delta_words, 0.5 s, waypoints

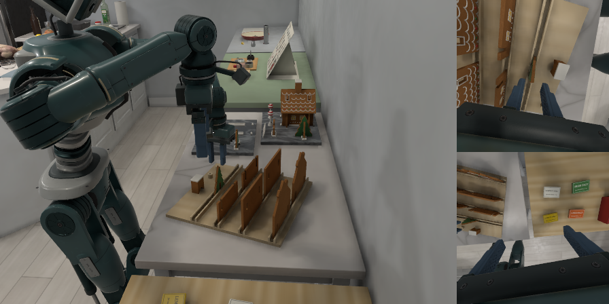R -65 337 722, 0 100 0, 2 0 -100, 110. L -58 589 1095, -1 100 0, -91 -1 42, 30. Base. Camera 722, -2 46 89, 100 4 0

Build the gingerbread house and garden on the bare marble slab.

R right 0 L right 1 down 37 tipright 1 B500500500
